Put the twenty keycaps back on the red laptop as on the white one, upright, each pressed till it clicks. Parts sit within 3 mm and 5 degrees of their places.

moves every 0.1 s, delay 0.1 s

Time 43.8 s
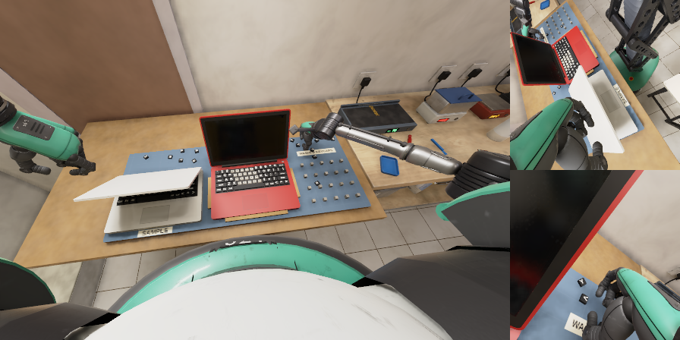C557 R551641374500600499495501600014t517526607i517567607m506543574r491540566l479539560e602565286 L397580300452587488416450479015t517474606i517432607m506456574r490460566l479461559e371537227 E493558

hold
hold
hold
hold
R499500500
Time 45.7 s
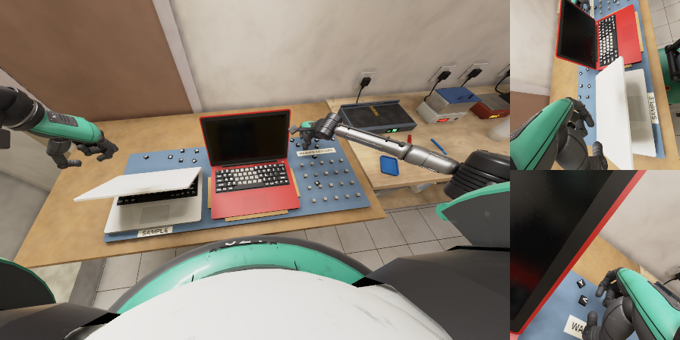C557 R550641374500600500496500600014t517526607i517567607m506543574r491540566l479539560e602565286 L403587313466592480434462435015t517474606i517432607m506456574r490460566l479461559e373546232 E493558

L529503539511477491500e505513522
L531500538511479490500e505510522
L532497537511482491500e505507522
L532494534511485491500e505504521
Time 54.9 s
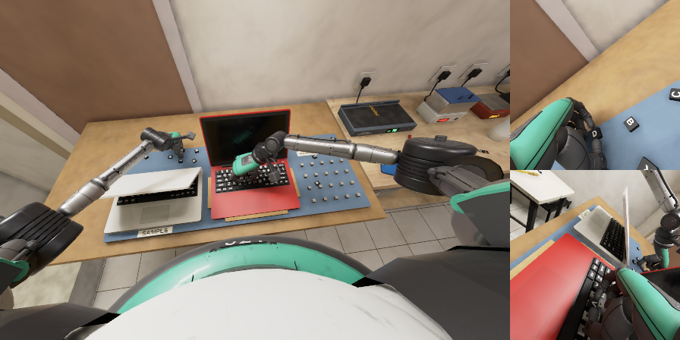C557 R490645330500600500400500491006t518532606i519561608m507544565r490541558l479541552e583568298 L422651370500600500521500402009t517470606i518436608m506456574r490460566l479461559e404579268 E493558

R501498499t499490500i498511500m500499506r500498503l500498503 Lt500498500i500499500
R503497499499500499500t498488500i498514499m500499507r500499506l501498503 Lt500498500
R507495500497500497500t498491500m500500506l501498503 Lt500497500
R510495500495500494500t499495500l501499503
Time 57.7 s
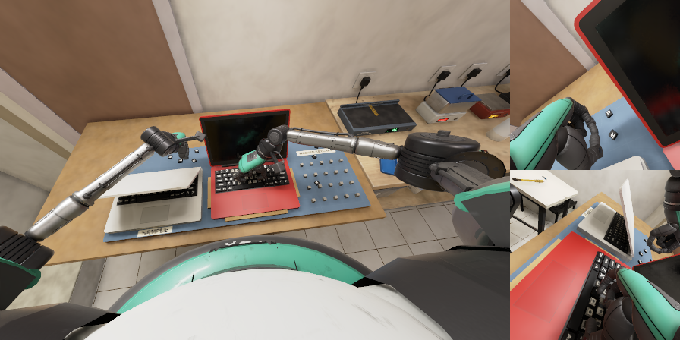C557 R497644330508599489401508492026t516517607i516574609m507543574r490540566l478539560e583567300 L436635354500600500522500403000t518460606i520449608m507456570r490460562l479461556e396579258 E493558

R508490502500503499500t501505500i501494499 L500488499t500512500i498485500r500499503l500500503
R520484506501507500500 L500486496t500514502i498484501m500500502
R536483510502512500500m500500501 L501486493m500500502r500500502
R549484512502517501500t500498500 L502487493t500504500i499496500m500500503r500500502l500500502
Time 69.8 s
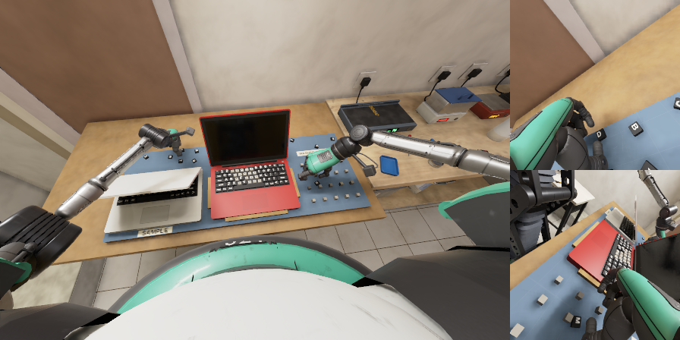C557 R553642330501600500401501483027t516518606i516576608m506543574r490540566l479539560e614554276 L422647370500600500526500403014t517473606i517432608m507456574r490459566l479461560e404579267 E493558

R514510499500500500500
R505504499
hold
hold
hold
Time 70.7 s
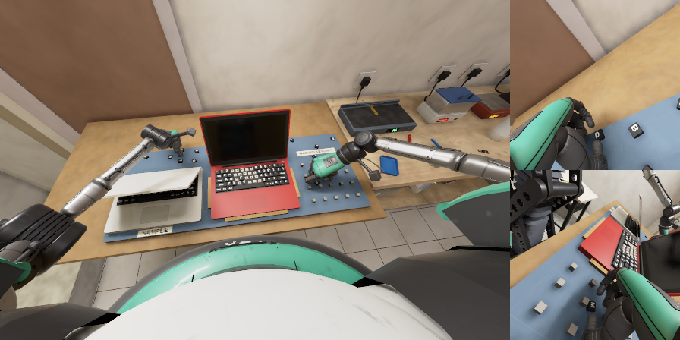C557 R559648330500600500402500482017t516524607i517569608m506543574r490540566l479539560e614555276 L422650371500600500528500404012t517472606i518434607m507456574r490459566l479461559e405580268 E493558

R500504500t501501500i501497500 L500505500t500497499i500503499m500500498r500500498l500500498
R500501499t501500500i500498500 Lt500501500i500501500m500500501r499500500l499500500
Rt500502499i500496499m500500499r500500499l500501499 Lt500499499i501503499m500500499r500500499l500500499
Rt500503500i500498500m500500501r499500500l500500501 Lt500500501i500500501m500500502r500500501l500500501
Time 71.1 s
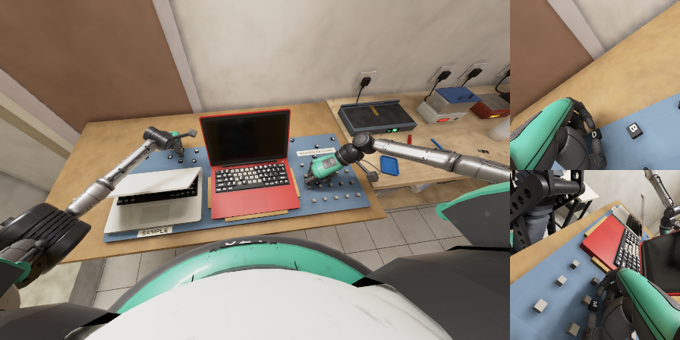C557 R559650330500600500402500481017t517523607i517568608m506543574r490540566l479539559e613556277 L422651371500600500529500404009t518470606i518436607m506457573r490460565l478461559e407580268 E493558

Rt500505500l500500501 Lt500499500i500502500m500500501
Rr500500501 Lt500501500i499500500
Rt500501499i500498499m500500499r500500499l500500499 Lt500500501
Rt500502500i500495500m500501500r501500500l501500500 Lt500496500i501505500
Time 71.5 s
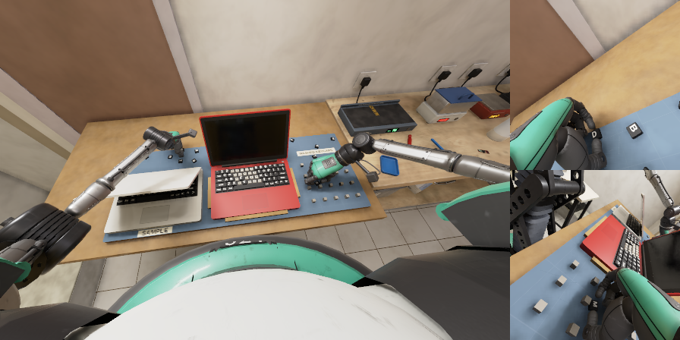C557 R559650330500600500402500481012t517528606i517566608m506543574r490540566l478539560e613556276 L422651371500600500529500404009t517470606i518436608m506457574r490460566l478461559e407580268 E493558

Rt500503500
R501500500i500496500m500500501r500500501 Lt500495500
Rt501503500i501495500 Lt500499500i500501500
Rt501503500i501495500 Lt500499499i500502499m500500499
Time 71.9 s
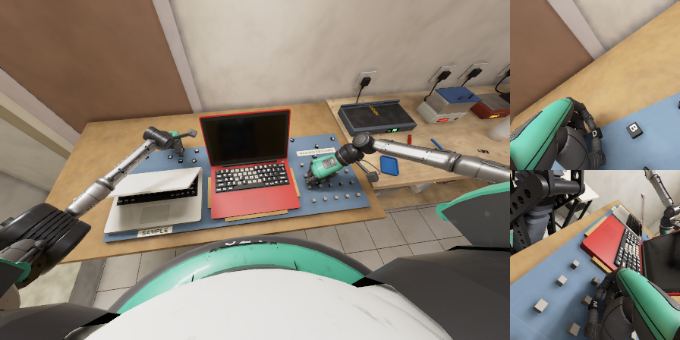C557 R559650330500600500402500481007t517530606i518561608m506543574r490540566l479539560e613556277 L422651371500600500529500404004t517467607i518440608m506457574r490460566l478461559e407580268 E493558

Rt500503500i500495500 Lt500498498i500504498m500500497r500500497l501500497
Rt500499499i500499499
Rt500502498i500497498m500500498r500500498l500500499 Lt501496498i501505498m500500497r500500497
Rt501503498m500500497r500500497l500500497 Lm500500497r500500497l500500498
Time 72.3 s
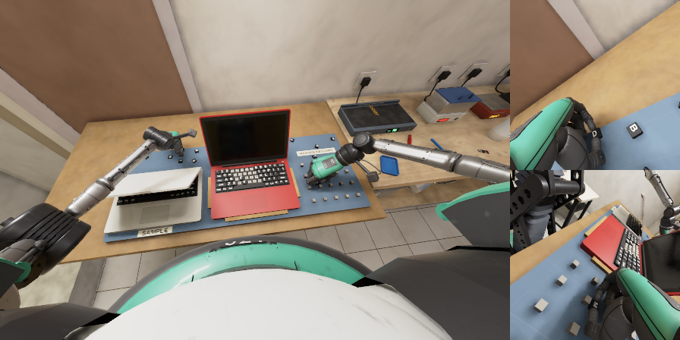C557 R559650330500600500402500482005t517531606i518559608m506543575r490540566l479539560e614556277 L422651371500600500529500404004t517468606i518440608m506457572r490460563l479461557e407580268 E493558

Rt501504498i501496498m500500497 Lm500500497r500500497l500500498
Rt500503499m500500497r500500497l501500497 Lm500500497l500500498
Rm500500497r500500497l501501497 Lm500500497r500499497l500499498
Rm500500497 L500497500
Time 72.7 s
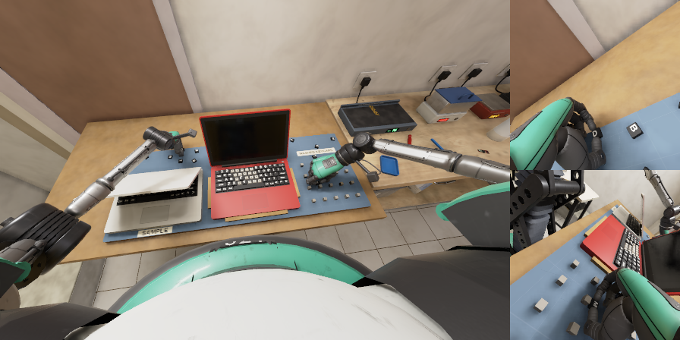C557 R559650330500600500402500482004t518532606i518559608m506543571r490540563l479539556e613556277 L422651371500600500529500404004t518468606i518440608m506457568r490460560l479461555e407580268 E493558

R500500499m500500497r500500497l500500498 L500493500m500499497l500499498
R500498499m500500497r500500497l500500498 L503488494500501500500
R500494499 L509483484500502500500r499499499l500499499
R495488500m500501498r500501498l500501499 L518478473
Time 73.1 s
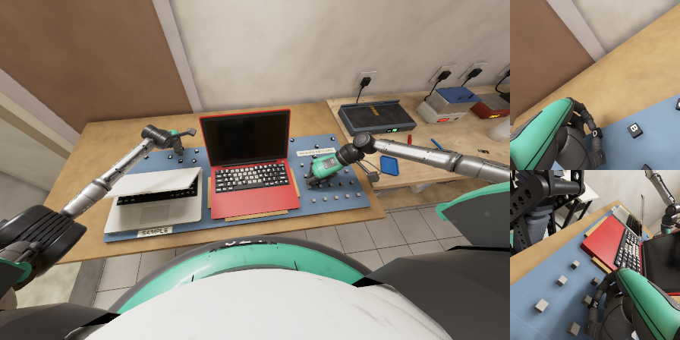C557 R559650330500600500402500482004t518532607i518559608m506543567r490540559l479540553e614556276 L423648370500600500528500404005t518467606i518440608m506456565r490459558l478459553e405580267 E493558

R486484500 L527471466500501500500
R475482500500501500500 L535468463
R465481501m500500499r499502499l500501499 L539468463
R458482501500502501500 L541470464499499500500e496501490
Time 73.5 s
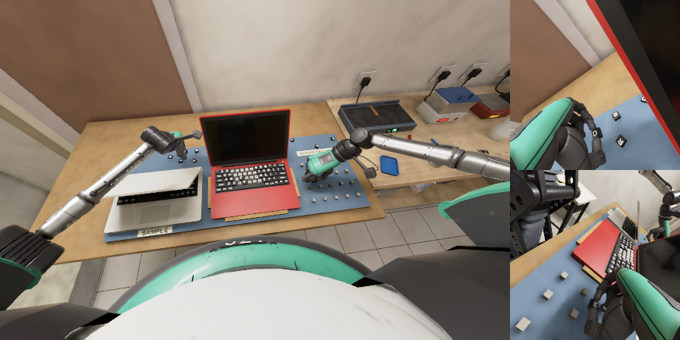C557 R554644330500600500402500482005t518532607i518559608m506544566r491541558l479540553e614554277 L432638358500600501527501404005t518467606i518440608m506456565r490458558l478459552e399580258 E493558

R455486501500502501500 L543472464499498500500e500503494
R454491501500502500500 L544480463499499500500e505506495
R453494501500502500500 L547491463499501500500e510510495
R452496501501502500500 L549505468499504500500e516514497
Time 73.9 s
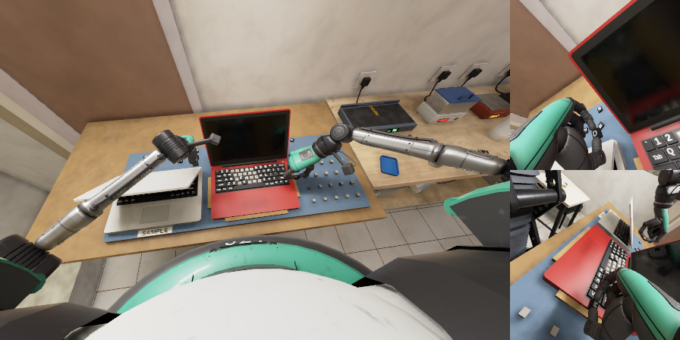C557 R535639331500600500401500485004t518532607i518559608m506544565r490542557l478541552e611556281 L450627342500600501529501404005t518467606i518440608m506456565r490458558l478459552e398582254 E493558

R452498500501502500500 L551518478499507500500e522516501
R454500501500502501500 L550528487499509500500e525517504
R457502501500502501500 L548530493500509499500e526515506
R463507501e478508516 L542528495500508499500e524512505
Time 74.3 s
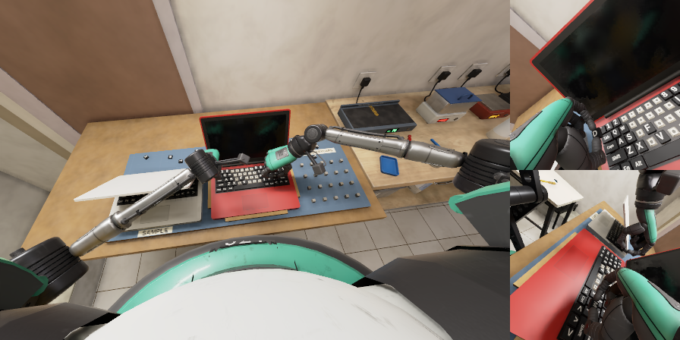C557 R516638331500600500401500488004t518532607i518559608m506544565r490542557l478541552e602560289 L470634333499600500519500402005t518467606i518440608m506456565r490458558l478459552e406588254 E493558

R471509500501501500500 L533522497500507500500
R482508500 L522514498500505500500
L510507499
hold
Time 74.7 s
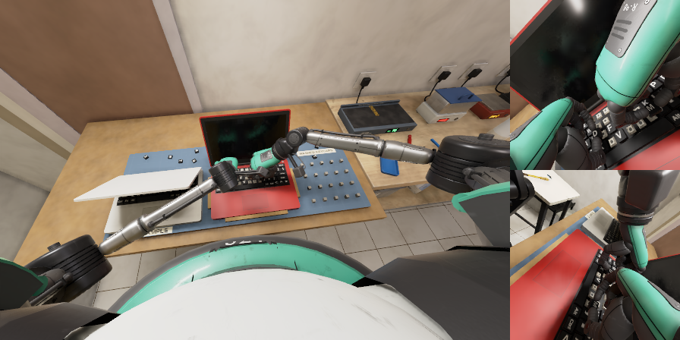C557 R506641331500600500401500489004t518532607i518559608m506544565r490542557l478541552e594563294 L482642332500600500511500401005t518467606i518440608m506456565r490458558l478459552e415592256 E493558

Lt499497498r500499500
hold
R500500500
hold
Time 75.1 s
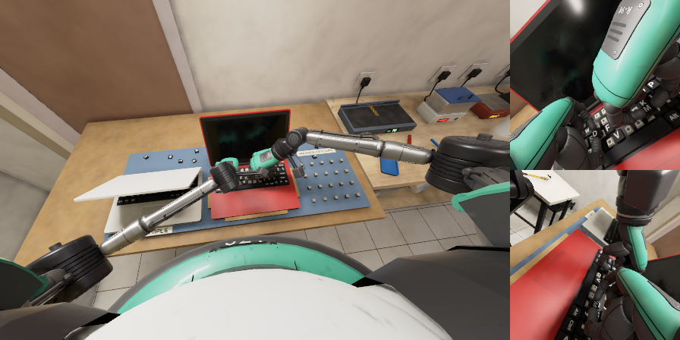C557 R505641331500600501401500489004t518532607i518559608m506544565r490542557l478541552e594564294 L483642332500600500511500401005t517467606i518440608m506456565r490458558l478459552e415592256 E493558

R498502499 L500501500500499500500
R496506499 L501504502500498500500
R496509499 L501506503500497500500
R498508499 L501506502
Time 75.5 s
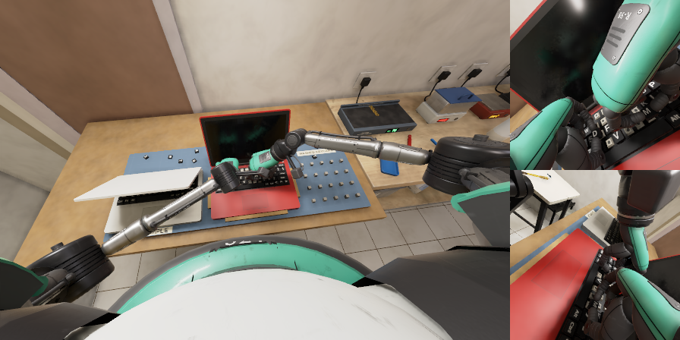C557 R504643331500600500401500489004t518532607i518559608m506544565r490542557l478541552e593564294 L483644332500600500512500401005t517467606i518440608m506456565r490457558l478459552e416592256 E493558

R499505500 L500504500
R500502500
hold
hold
hold
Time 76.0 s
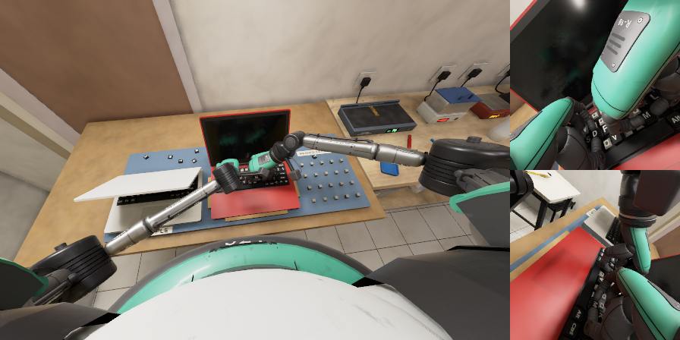C557 R504645331500600501401500489004t518532607i518559608m506544565r490542557l478541552e592565294 L483645333500600500514500401005t517467606i518440608m506456565r490457558l478459552e417593256 E493558

Rt499502498i500496498 Lt500498499i500504498
R500499500t500501499i500499499 L500499500t500499500i500501500
Rt500499500i500501500 Lt500501500i500499500
Rt500498500i500501500 Lt500502500i500498500
Rt500497500i500502500 Lt500503500i500497500
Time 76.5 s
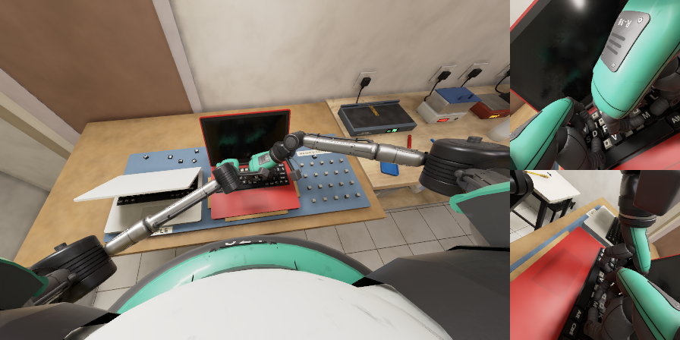C557 R504645331500600501401500489005t518532607i518560608m506544565r490542557l478541552e592565294 L483645332500600500514500401005t517468607i518440609m506456565r490457558l478459552e417593256 E493558

R500499500t499494500i499507500m500499503r500499502l500499502 L500499500t500503500i500497500
R501498500499499499500t499490500i499512499m500500506r500498504l501498503 L500498499t499507500i499492500m500501504r500502503l500501502
R503496500498499498500t497488501i498514500m500500506r500497504l500498505 L501497497499500498500t499511501i498488499m500500506r500501504l501503503
R507495501497500497500t499492500i499510500m500500506r500499506 L501496493497500496500t498511502i498488499m500500506r500500504l501502504
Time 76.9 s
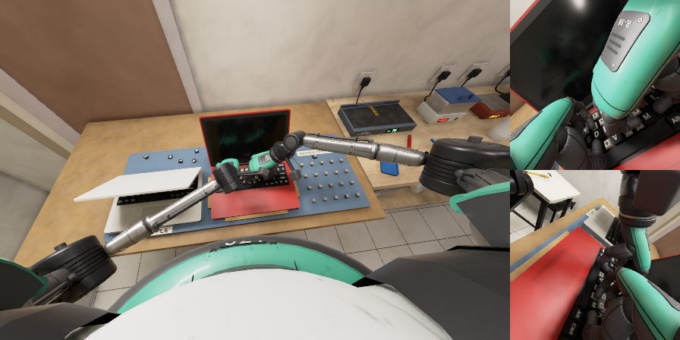C557 R504645331500600500401500489011t518527607i518564608m506543566r490542558l478541553e592565294 L483645333500600500514500401010t517471606i518437608m506456565r490458558l478459552e417593256 E493558

R511495501496501495500i499505500l500500503 L502495490496500494500t499507500m500500506r500500504
R513496502495501493500m500500503 L503496487495500493500r500500503
R513498501494500493500r500500502l501500502 L503498487495500493500l500500502
R511500501495500494500 L502500488495499494500m500500501r500500502
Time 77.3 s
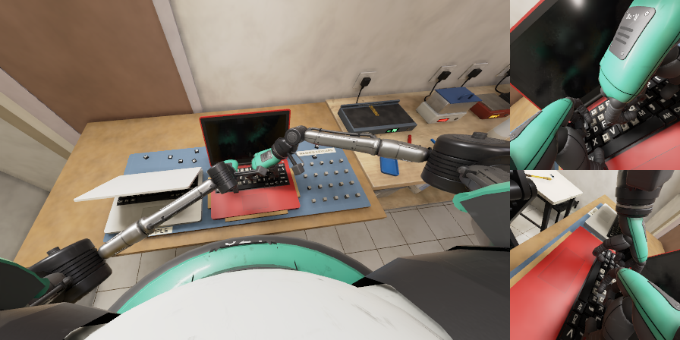C557 R508643331507600495401506489027t516518607i516576608m506543573r490540565l478539558e593563295 L484643329507600495514494401027t516482607i516424608m506456573r490459563l479461557e415593254 E493558

R509500501496500495500 L502500492496499496500l500500502
R505501501l500500501 L501502495l500500502
R502503500 L500504498499500499500r500501501
R500508500 L500508500
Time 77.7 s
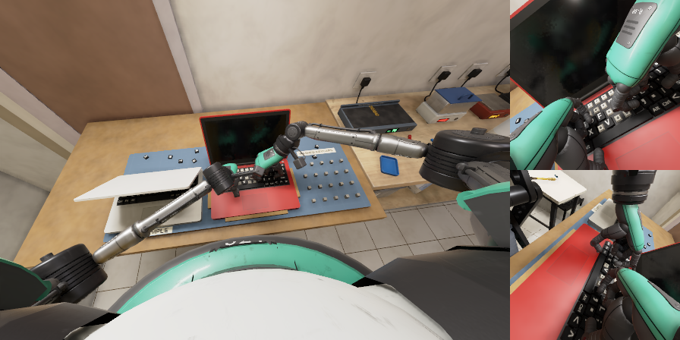C557 R512643331513599489401512488027t516518607i516576608m506544574r490540566l479539559e592562296 L485643325513599490514488402028t516483607i516423608m506456574r490459565l478461559e414593252 E493558

R500512500 L500512500
R500515500 L500516499
R502518500 L500519498
R503517500i499504504 L500518498i499497504
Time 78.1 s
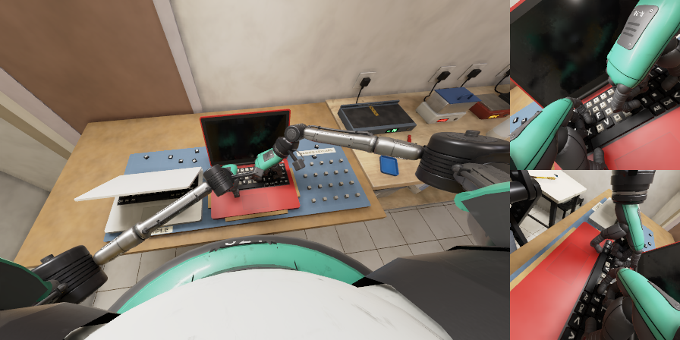C557 R511645332512599490401511488026t516518607i517573604m506544574r490540566l478539560e591564297 L485645326514599492514490402027t516483607i517426604m506456574r490460566l478461560e414593252 E493558

R505513500i499506506 L501514497i499496506
R505501500i498507507 L501501497i498495508e498499503
R506487501499501498500i498508507 L499487498496502501500e494496506
R512481504501507499500i498507506 L490479504497506501500i499495506
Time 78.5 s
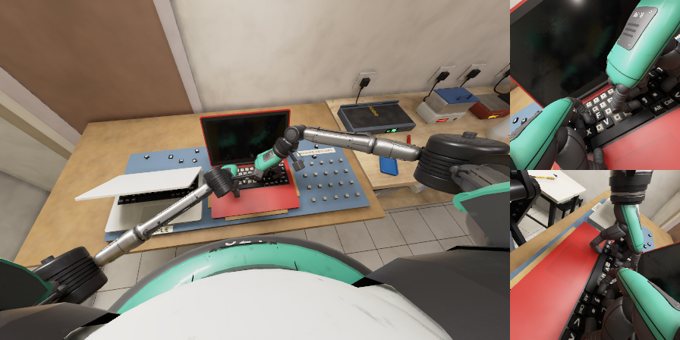C557 R512645332512599490401510488026t516518607i517574605m506544574r490540566l478539560e591564297 L485645326514599493514491401027t516483607i517425605m506456574r490460566l478461560e414593252 E493558

R519480507503515500500i499503502 L478473511499511501500i499498502
R529483510504523501500i501498498e532482483 L467466516500517502500i500501498
R536486512504528501500i501496497e534481478 L458461520501522502500i501503497
R541491515505531501500e533482475 L452461521502524502500
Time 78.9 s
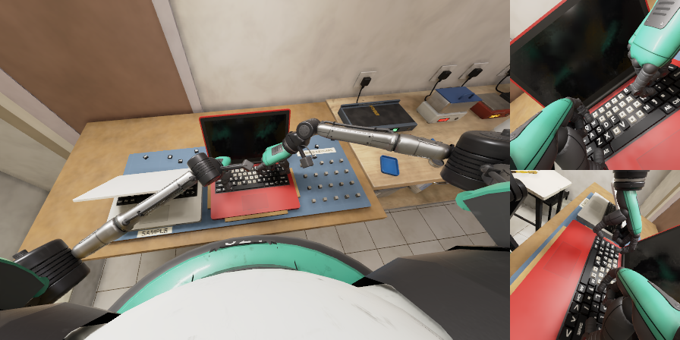C557 R519638334510599490401511507029t516518607i515580610m506544574r490540566l478539560e600559292 L477635329511599489500489401029t516483607i515421611m506456574r490460566l478461560e405587254 E493558

R541497515505531501500 L449466520503525502500
R541500516506531501500 L445479515503526502500
R540501516506532500500 L443493513503528501500
R539503517506532499500 L447511519503528501500
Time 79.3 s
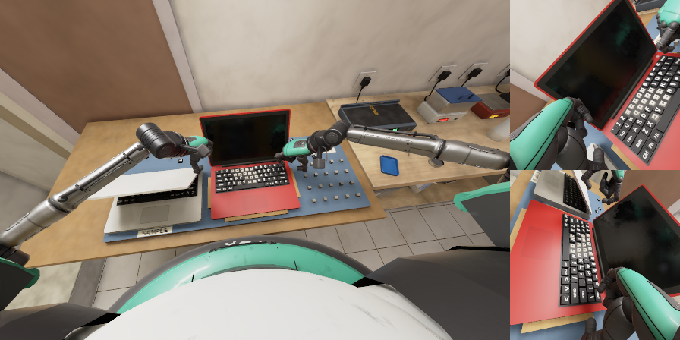C557 R535636340505600494413507548027t516517607i516577608m506544574r490540566l478539560e612552282 L457622337504600491466493406028t516483607i516424608m506456574r490460566l478461560e389572254 E493558

R536505520506532499500 L457524529503528500500
R535508524505532498500 L472533540503528500500
R533511527505532497500 L484535547503528500500
R528513526504529497500 L493534547504525500500
